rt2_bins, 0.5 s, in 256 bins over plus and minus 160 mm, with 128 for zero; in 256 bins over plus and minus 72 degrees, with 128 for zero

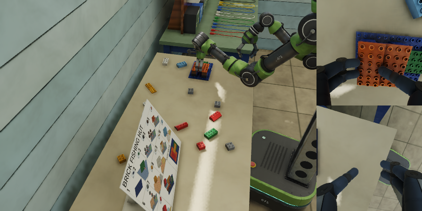R 401 -149 863, 0 0 -100, -81 -59 0, 45, tips 0 -31 145, 12 31 146, -12 31 146. L 623 24 795, 0 3 -100, 25 -97 -3, 33, tips 0 25 129, 12 -25 131, -12 -25 130. Base. Camera 88 1280 1724, 42 -61 -67, -84 -54 -4

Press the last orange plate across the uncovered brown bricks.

0 128 128 128 128 128 128 164 128 128 128 128 128 128 128 128 128 127 130 128 128 128 128 219 128 128 128 128 128 128 128 128 128 128 128 128
